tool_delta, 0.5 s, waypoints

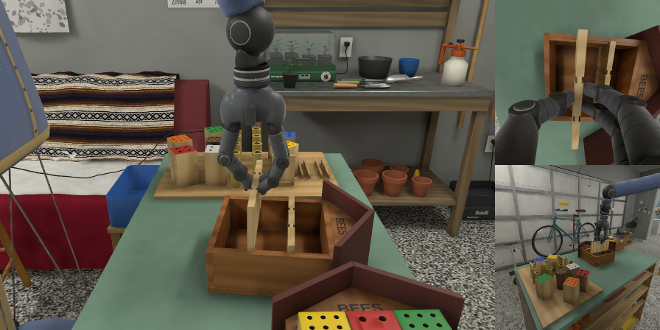R 14 309 674, 3 100 3, 99 -3 -10, 6, tips 0 -14 176, 15 15 177, -15 15 177. Base. Camera 1319, 0 38 92, 100 0 0

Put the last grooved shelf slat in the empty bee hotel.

R500498521500498500494t500524488i500481491m500480491 B500500500
